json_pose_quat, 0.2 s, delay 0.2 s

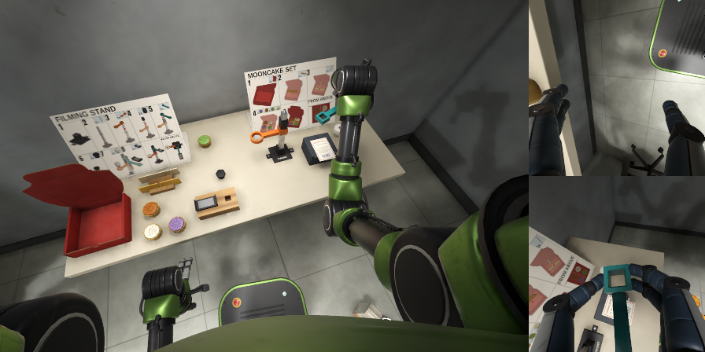R 659 -413 1161, 31 -62 -72, -90 -44 0, 27, tips 0 -22 144, 12 23 146, -12 23 146. L 213 227 830, 39 2 -92, -92 -5 -39, 126, tips 0 75 145, 12 -74 147, -12 -74 147. Camera 99 -11 1672, 50 -8 -86, -16 -99 0
{"right": {"position": [0.659, -0.413, 1.161], "rotation": [0.198, 0.789, -0.489, 0.317], "gripper": 0.027, "thumb": [0.000, -0.022, 0.144], "index": [0.012, 0.023, 0.146], "middle": [-0.012, 0.023, 0.146]}, "left": {"position": [0.213, 0.227, 0.830], "rotation": [0.144, -0.710, 0.676, -0.136], "gripper": 0.126, "thumb": [0.000, 0.075, 0.145], "index": [0.012, -0.074, 0.147], "middle": [-0.012, -0.074, 0.147]}}

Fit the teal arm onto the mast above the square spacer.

{"right": {"position": [0.674, -0.302, 1.190], "rotation": [0.095, 0.896, -0.251, 0.353], "gripper": 0.013, "thumb": [0.000, 0.006, 0.131], "index": [0.012, -0.004, 0.135], "middle": [-0.012, -0.002, 0.136]}, "left": {"position": [0.213, 0.227, 0.831], "rotation": [0.144, -0.710, 0.676, -0.137]}}
